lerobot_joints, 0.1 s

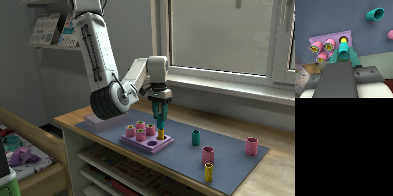R joints -59 -34 42 131 23 -104 28, 584 -87 137, 0 0 -100, 0 -100 0, 34. Torso joints 600. Base. Camera -179 -735 549, 69 65 -31, 67 -74 -5
{"j1.pos": -59.4, "j2.pos": -34.1, "j3.pos": 42.0, "j4.pos": 131.3, "j5.pos": 22.6, "j6.pos": -103.6, "j7.pos": 28.0, "grip.pos": 36, "t1.pos": 599.5, "forward.pos": 0.0, "left.pos": 0.0, "turn_left.pos": 0.0}

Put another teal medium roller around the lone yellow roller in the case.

{"j1.pos": -59.1, "j2.pos": -34.1, "j3.pos": 41.0, "j4.pos": 129.4, "j5.pos": 22.0, "j6.pos": -101.5, "j7.pos": 27.7, "grip.pos": 32, "t1.pos": 599.5, "forward.pos": 0.0, "left.pos": 0.0, "turn_left.pos": 0.0}
